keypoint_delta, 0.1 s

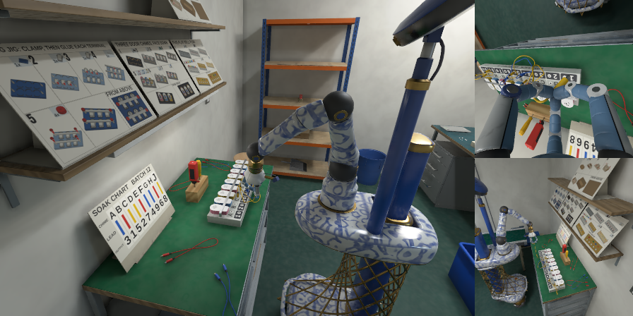R 76 627 966, 2 93 38, -76 26 -60, 1, tips 0 -8 133, 7 4 130, -6 7 134. Base. Camera 837, 0 43 90, 100 0 0

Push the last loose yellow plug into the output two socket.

R491516520486476542492476551t500507495i495497497m510492492 B500500500
